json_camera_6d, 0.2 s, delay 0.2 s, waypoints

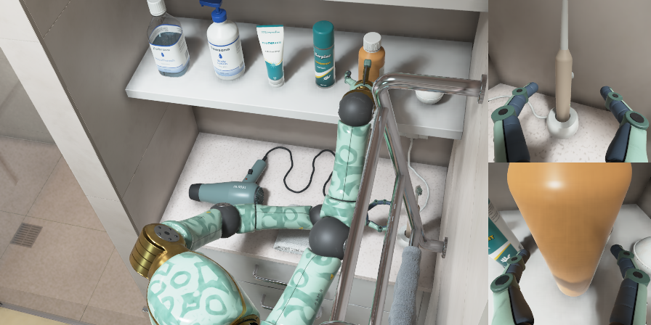R 263 -182 1288, 31 -48 82, 95 13 -28, 78, tips 0 -44 96, 0 44 97. L 368 132 1544, 100 -4 -4, 1 79 -62, 60, tips 0 36 97, 0 -35 97. Camera 1465, -13 -62 -77
{"right": {"position": [0.263, -0.182, 1.288], "rotation": [-0.027, -0.865, -0.501, 0.951, 0.133, -0.281], "gripper": 0.078, "thumb": [0.000, -0.044, 0.096], "index": [0.000, 0.044, 0.097]}, "left": {"position": [0.368, 0.132, 1.544], "rotation": [-0.058, -0.614, -0.787, 0.009, 0.788, -0.616], "gripper": 0.060, "thumb": [0.000, 0.036, 0.097], "index": [0.000, -0.035, 0.097]}}

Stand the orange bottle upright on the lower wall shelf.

{"right": {"position": [0.259, -0.176, 1.278], "rotation": [-0.026, -0.867, -0.498, 0.952, 0.131, -0.278], "gripper": 0.078, "thumb": [0.000, -0.044, 0.096], "index": [0.000, 0.045, 0.097]}, "left": {"position": [0.368, 0.132, 1.543], "rotation": [-0.050, -0.623, -0.781, 0.003, 0.782, -0.624], "gripper": 0.060, "thumb": [0.000, 0.036, 0.096], "index": [0.000, -0.036, 0.097]}}
